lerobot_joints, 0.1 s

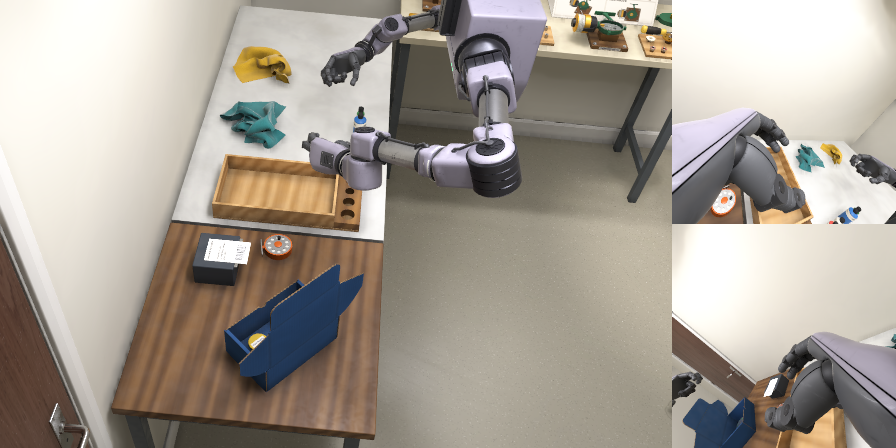R joints -33 45 136 94 -23 24, 343 -163 319, 5 98 -19, 100 -5 0, 50, tips 15 14 124, 23 79 125, 5 79 125, -11 40 66, -27 37 60. L joints -20 99 131 159 -15 -11, 379 217 412, -16 -85 -50, -98 19 0, 61, tips 15 -8 124, 24 -85 126, 5 -84 125, -11 -40 66, -27 -37 60. Torso joints 762. Base. Camera 443 1550 1562, -5 -68 -73, -100 1 6
{"right_j1.pos": -32.7, "right_j2.pos": 44.7, "right_j3.pos": 135.9, "right_j4.pos": 94.4, "right_j5.pos": -22.6, "right_j6.pos": 24.5, "right_grip.pos": 52, "right_thumb_x.pos": 15.0, "right_thumb_y.pos": 14.2, "right_thumb_z.pos": 124.3, "right_index_x.pos": 23.4, "right_index_y.pos": 79.5, "right_index_z.pos": 125.5, "right_middle_x.pos": 5.0, "right_middle_y.pos": 79.2, "right_middle_z.pos": 125.4, "right_ring_x.pos": -11.3, "right_ring_y.pos": 39.8, "right_ring_z.pos": 66.5, "right_little_x.pos": -27.0, "right_little_y.pos": 37.4, "right_little_z.pos": 59.9, "left_j1.pos": -19.8, "left_j2.pos": 99.2, "left_j3.pos": 131.5, "left_j4.pos": 158.8, "left_j5.pos": -14.7, "left_j6.pos": -10.7, "left_grip.pos": 64, "left_thumb_x.pos": 14.9, "left_thumb_y.pos": -8.2, "left_thumb_z.pos": 124.5, "left_index_x.pos": 23.9, "left_index_y.pos": -84.7, "left_index_z.pos": 125.5, "left_middle_x.pos": 5.0, "left_middle_y.pos": -84.5, "left_middle_z.pos": 125.5, "left_ring_x.pos": -11.3, "left_ring_y.pos": -40.0, "left_ring_z.pos": 65.7, "left_little_x.pos": -27.0, "left_little_y.pos": -37.5, "left_little_z.pos": 59.7, "t1.pos": 762.3, "forward.pos": 0.0, "left.pos": 0.0, "turn_left.pos": 0.0}

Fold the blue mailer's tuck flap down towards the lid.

{"right_j1.pos": -32.5, "right_j2.pos": 44.2, "right_j3.pos": 135.9, "right_j4.pos": 93.8, "right_j5.pos": -23.0, "right_j6.pos": 24.7, "right_grip.pos": 52, "right_thumb_x.pos": 15.1, "right_thumb_y.pos": 14.1, "right_thumb_z.pos": 124.3, "right_index_x.pos": 23.4, "right_index_y.pos": 79.1, "right_index_z.pos": 124.8, "right_middle_x.pos": 5.0, "right_middle_y.pos": 78.5, "right_middle_z.pos": 125.3, "right_ring_x.pos": -11.3, "right_ring_y.pos": 39.8, "right_ring_z.pos": 66.6, "right_little_x.pos": -27.0, "right_little_y.pos": 37.4, "right_little_z.pos": 60.0, "left_j1.pos": -19.8, "left_j2.pos": 99.5, "left_j3.pos": 131.2, "left_j4.pos": 160.0, "left_j5.pos": -14.9, "left_j6.pos": -11.7, "left_grip.pos": 64, "left_thumb_x.pos": 14.8, "left_thumb_y.pos": -8.2, "left_thumb_z.pos": 124.5, "left_index_x.pos": 24.2, "left_index_y.pos": -84.4, "left_index_z.pos": 125.5, "left_middle_x.pos": 5.0, "left_middle_y.pos": -84.2, "left_middle_z.pos": 125.5, "left_ring_x.pos": -11.4, "left_ring_y.pos": -39.9, "left_ring_z.pos": 65.7, "left_little_x.pos": -27.0, "left_little_y.pos": -37.4, "left_little_z.pos": 59.7, "t1.pos": 762.4, "forward.pos": -1.1, "left.pos": 4.7, "turn_left.pos": -0.2}
